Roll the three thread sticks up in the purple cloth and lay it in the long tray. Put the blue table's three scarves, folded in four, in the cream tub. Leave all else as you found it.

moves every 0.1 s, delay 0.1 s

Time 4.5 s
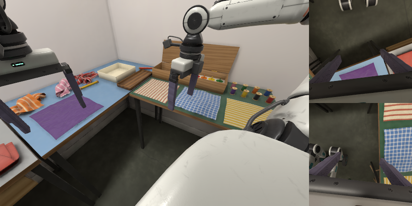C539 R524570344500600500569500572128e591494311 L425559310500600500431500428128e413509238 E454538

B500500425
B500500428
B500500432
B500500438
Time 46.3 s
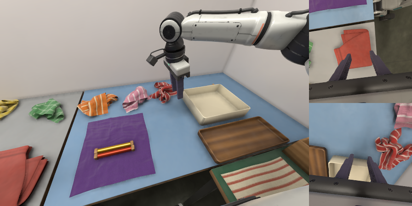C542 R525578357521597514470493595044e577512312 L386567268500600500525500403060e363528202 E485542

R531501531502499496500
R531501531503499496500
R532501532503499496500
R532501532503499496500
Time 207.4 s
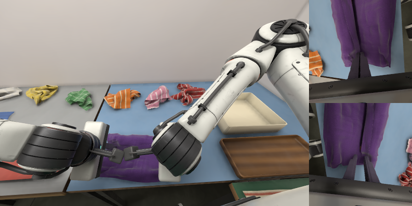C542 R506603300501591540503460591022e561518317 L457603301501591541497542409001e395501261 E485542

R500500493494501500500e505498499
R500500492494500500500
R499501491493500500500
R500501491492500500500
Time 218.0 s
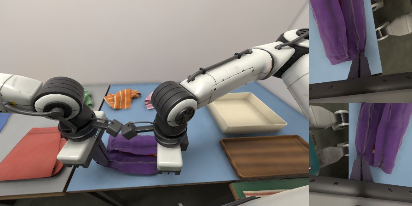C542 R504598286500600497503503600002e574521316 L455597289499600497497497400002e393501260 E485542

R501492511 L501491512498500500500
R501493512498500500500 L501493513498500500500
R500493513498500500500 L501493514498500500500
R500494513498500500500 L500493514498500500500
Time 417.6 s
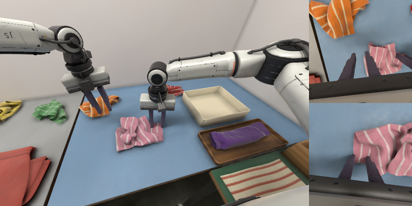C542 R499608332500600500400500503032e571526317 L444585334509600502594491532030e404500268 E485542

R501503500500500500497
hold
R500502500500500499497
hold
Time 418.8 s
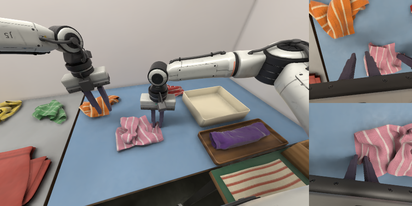C542 R499608332500600500400500503016e572526317 L444585334509600502594491532030e404500268 E485542

R500503500500500500497
hold
R501502500500500500497
R501503500
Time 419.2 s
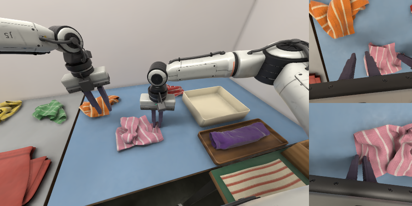C542 R499608332500600500400500503010e571526317 L444585334509600502594491532030e404500268 E485542

R501503500500500500497
hold
R500503500499500499497
hold
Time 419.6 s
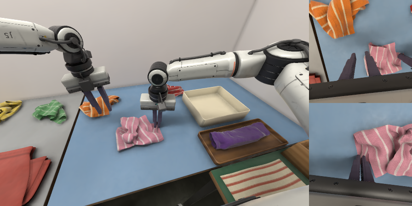C542 R499608332500600500400500503002e572526317 L444585334509600502594491532030e404500268 E485542

R501503499500500500500
hold
hold
R500503500500500500508
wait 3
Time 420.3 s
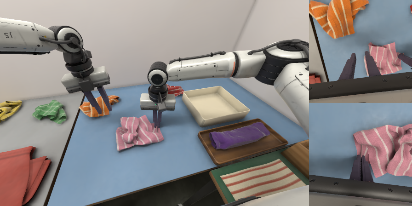C542 R499608332500600501400500503002e572526317 L444585334509600502594491532030e404500268 E485542

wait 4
R501503499499502501490 L501500501500499500506
R502503498499504502500 L502500501
R504502497500506503500 L504501501500498501500
R505501496500509505500 L505501501500497502500
R505500496500511506500 L506501502499496502500
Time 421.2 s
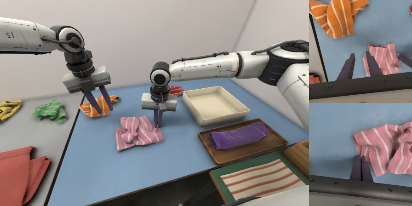C542 R500608332497600500400497509002e574527317 L445585334508600502594492534036e405500268 E485542

R505499496500512507500 L506501502499496502500
R506498496499513508500 L506501501499496502500
R506497496499513508500 L506500501500496502500
R505497496500513507500 L506501502500496502500
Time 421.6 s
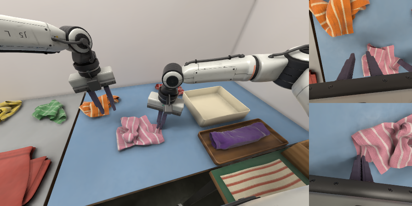C542 R503608330487599502405487527002e584528314 L448585335505600501592495540036e409500270 E485542

R505497496500513507500 L506502502499496501500
R506497496500513507500 L507501501499496501500
R505497496500512507500e520500489 L508501501500497502500
R505497496499512507500e518500489 L510503503500497502500
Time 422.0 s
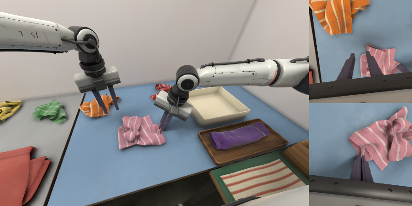C542 R505606328475597506415475547002e596529308 L451586335502600501589498546036e414499272 E485542

R505498497499512507500 L515505504500497501500
R505499497499511506500 L524509506
R505499497498510506500 L533512508
R505500497498509506500 L537515509500500501500
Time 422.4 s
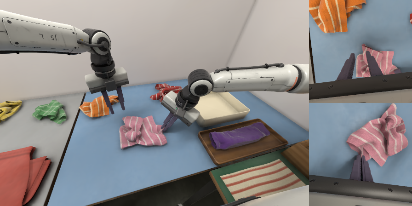C542 R507605326467594510426468560002e602531305 L458588337501600501587499549036e419501275 E485542

R504500497498509506500 L537515509
R503499498498509505500 L534514508500500500500
R503499498498507504500 L530512507
R503500498499505503500 L523509505e515515506
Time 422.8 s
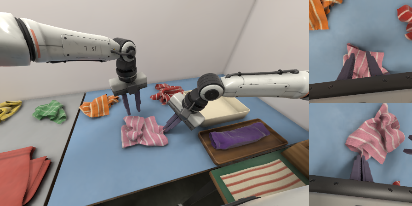C542 R509605325461591512439465571002e608533300 L474594341499600500587501549036e433508281 E485542

R502500498499504502500 L515506504e509511504
L506503503
L502501501
hold
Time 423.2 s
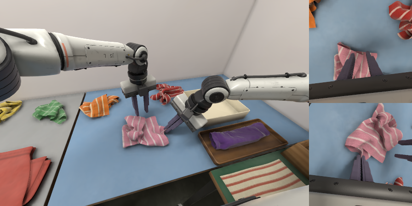C542 R510605324458590513444464575002e610534298 L481597343500600500587500549036e439513284 E485542

hold
hold
R500500500501500501500 L503500500500502500500
R500500500502501502500 L507501499500505500500
R501500500503501504500 L513503498500508500500
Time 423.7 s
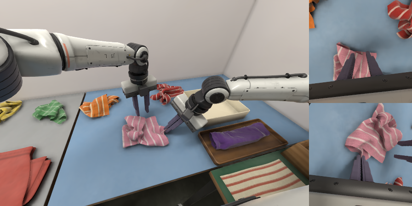C542 R510605325457589514445462575002e611534297 L483598343500600500589500546036e440513284 E485542

R501499500504501504500 L516503499500510499500e506511503
R500499500504501504500 L517504499500512499500e506512503
R500500499504500504500 L516504498500511500500e509509502
R500500499503500504500 L513503498500509500500e509505501
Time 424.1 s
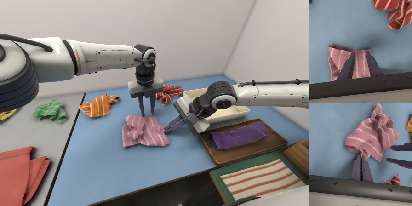C542 R510605324452585520448454572002e615535293 L490599342500600500595500531036e443518285 E485542

R500499500502501503500 L509502499500506500500
R500499500 L504501500500503500500
R500500500
hold
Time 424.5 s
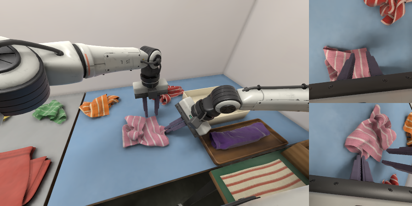C542 R510605324450584522450452572002e616536292 L492600342500600500597500525036e445518285 E485542

hold
L500503500
L500506500
L501510500
L501512500
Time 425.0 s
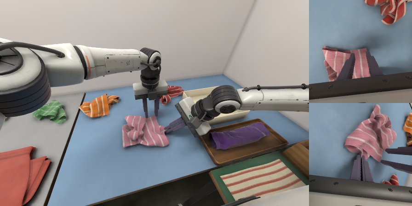C542 R510605324450584522450452572002e616536292 L493602342500600500597500525036e446520285 E485542

L500513500
L500513500
L500511500
L500507500
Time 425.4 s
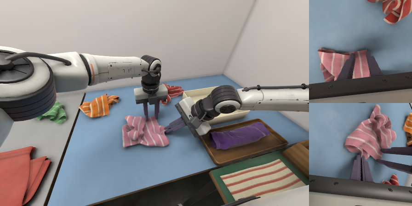C542 R510605324450584522450452572002e616536292 L493607342500600500597500525036e446522286 E485542

L500504500
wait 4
L500502500
hold
hold
L500503500
hold
hold
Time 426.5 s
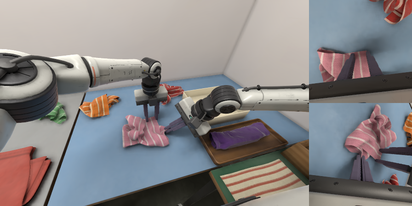C542 R510605324450584522450452572002e616536292 L493608342500600500597500525036e446523286 E485542

L500503500500500500497
hold
hold
L500502500
L501502500500500499497
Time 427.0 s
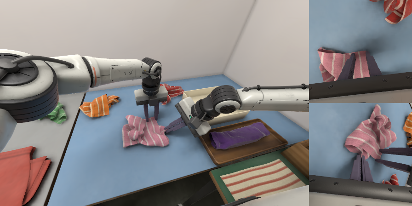C542 R510605324450584522450452572002e616536292 L492608342500600500597500525033e446523286 E485542

L501503500
L501503500500500500497
hold
L501503499500501499497
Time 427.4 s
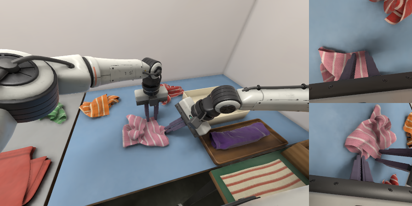C542 R510605324450584522450452572002e616536292 L493608342499600500597501525027e447523286 E485542

hold
L500503500500500499497
hold
L501502500500500500497
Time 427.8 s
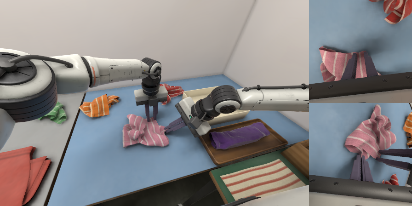C542 R510605324450584522450452572002e616536292 L492608342500600501597500525022e446523286 E485542

hold
L501502499500500499497
hold
L500503499499500500497
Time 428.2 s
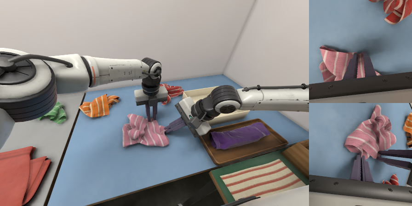C542 R510605324450584522450452572002e616536292 L493608342500600501597500525017e446523286 E485542

hold
L501502500500501499497
hold
L501503500500500500497
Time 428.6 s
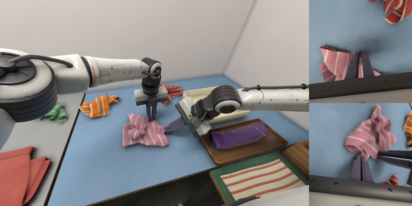C542 R510605324450584522450452572002e616536292 L492608342500600501597500525011e446523286 E485542

hold
L501503499500500500497
hold
hold
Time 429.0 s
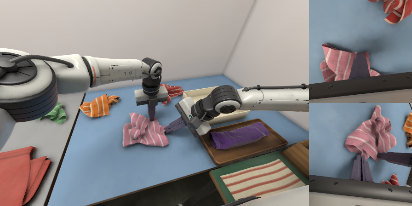C542 R510605324450584522450452572002e616536292 L492608342499600501597500525000e446523286 E485542

hold
hold
hold
hold
hold
hold
hold
hold
L500502499
hold
L501503499
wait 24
L501501499499501499500
L501498499
L501493500
L502489500499500500500
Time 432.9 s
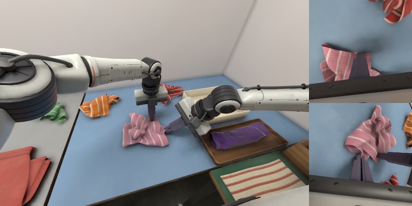C542 R510605324450584522450452572002e616536292 L493608342500600500597500524000e446523286 E485542

L503488501
L503488501
L502491501
L502494501
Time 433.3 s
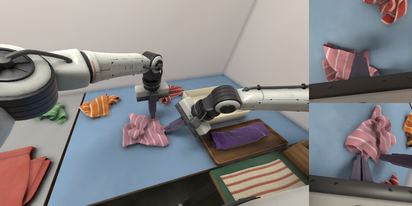C542 R510605324450584522450452572002e616536292 L494602342500600499597500524000e447521285 E485542

hold
L500499500
hold
hold
L500500500500500500536
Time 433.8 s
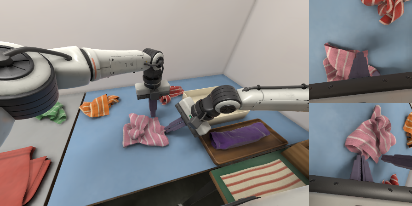C542 R510605324450584522450452572002e616536292 L494601342500600499597500524000e448521285 E485542

hold
hold
hold
hold
hold
